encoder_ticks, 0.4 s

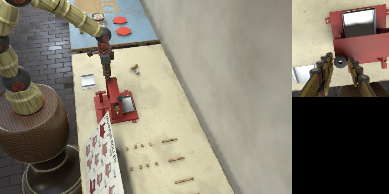R joints -12 -3 32 107 0 43 18, 471 95 203, 0 0 -100, -10 -99 0, 35. Torso joints 224. Base. Camera 383 -959 1176, 20 64 -74, 97 -26 4
1912,2010,2417,3269,2050,2542,2249,35,224,0,0,2048

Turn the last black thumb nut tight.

1912,2008,2418,3271,2050,2538,1626,35,224,0,0,2048
